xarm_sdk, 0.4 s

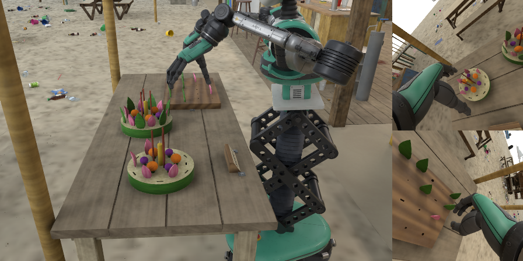R 488 -426 155, -13 -29 -95, 97 15 -17, 21, tips 15 29 124, 24 65 125, 6 65 125, -10 40 66, -21 38 59. L 349 400 281, -1 0 -100, -94 -34 0, 96, tips 15 12 123, 21 -106 124, 4 -106 125, -13 -107 122, -28 -104 102. Base. Camera 162 1367 612, 15 -88 -45, -99 -17 0
right.set_servo_cartesian([488.1, -426.1, 155.1, -169.6, 15.0, 101.5])
right.set_gripper_position(187)
right.move_thumb(15.1, 28.8, 124.2)
right.move_index(23.6, 64.6, 125.3)
right.move_middle(6.0, 65.2, 124.9)
right.move_ring(-9.6, 40.2, 65.9)
right.move_little(-21.3, 38.5, 59.4)
left.set_servo_cartesian([349.1, 400.4, 281.0, 179.8, 0.3, -69.8])
left.set_gripper_position(850)
left.move_thumb(15.1, 12.0, 123.1)
left.move_index(21.1, -105.7, 124.2)
left.move_middle(4.0, -106.2, 125.3)
left.move_ring(-12.5, -106.9, 121.5)
left.move_little(-28.1, -104.4, 102.2)
base.move(0.0, 0.0, 0.0)

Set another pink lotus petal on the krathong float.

right.set_servo_cartesian([485.6, -432.8, 83.6, -169.5, 15.1, 105.7])
right.set_gripper_position(188)
right.move_thumb(15.5, 29.3, 124.2)
right.move_index(23.6, 64.4, 125.2)
right.move_ring(-9.7, 40.2, 65.8)
right.move_little(-21.1, 38.5, 59.4)
left.set_servo_cartesian([349.4, 400.4, 280.9, 179.8, 0.3, -69.8])
base.move(0.0, -0.1, 0.0)
